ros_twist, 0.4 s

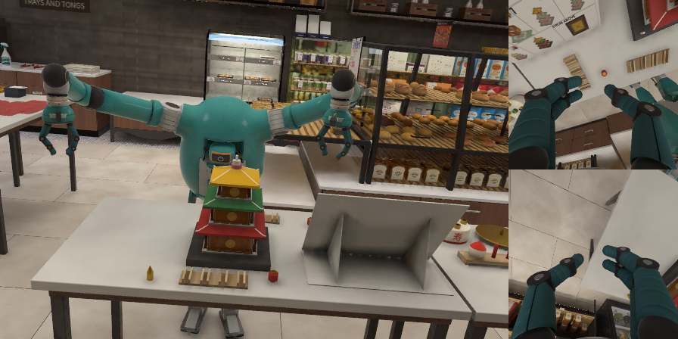R 508 -524 260, 0 0 -100, -36 93 0, 27, tips 0 -23 145, 12 21 147, -12 21 147. L 537 349 313, 0 0 -100, -49 -87 0, 32, tips 0 25 145, 12 -24 146, -12 -24 146. Base. Camera 1824 -31 678, -94 9 -32, 7 99 8

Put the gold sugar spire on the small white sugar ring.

right_twist: {linear: {x: 0.000, y: 0.000, z: 0.000}, angular: {x: 0.00, y: 0.00, z: 0.00}}
right_gripper: {position: 0.027}
right_thumb: {thumb_x: 0.000, thumb_y: 0.000, thumb_z: 0.000}
right_index: {index_x: 0.000, index_y: 0.000, index_z: 0.000}
right_middle: {middle_x: 0.000, middle_y: 0.000, middle_z: 0.000}
left_twist: {linear: {x: 0.000, y: 0.000, z: 0.000}, angular: {x: 0.00, y: 0.00, z: 0.00}}
left_gripper: {position: 0.032}
left_thumb: {thumb_x: 0.000, thumb_y: 0.000, thumb_z: 0.000}
left_index: {index_x: 0.000, index_y: 0.000, index_z: 0.000}
left_middle: {middle_x: 0.000, middle_y: 0.000, middle_z: 0.000}
cmd_vel: {linear: {x: 0.041, y: -0.001}, angular: {z: 0.608}}
